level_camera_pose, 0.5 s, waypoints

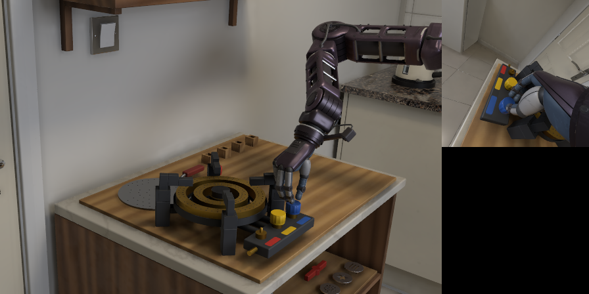R 178 511 1122, 6 99 -9, -79 -1 -61, 12, tips 13 27 105, 20 53 105, 6 52 105, -8 34 55, -18 32 50. Base. Camera 613, 2 34 94, 100 -5 0
R545628531506599491421499439012t500500500i500500500m500500500r500500500l500500500 B500500500

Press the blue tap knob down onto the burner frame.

R544629530502600498421500439000t502521491i499488496m499489495r500500497l501500498
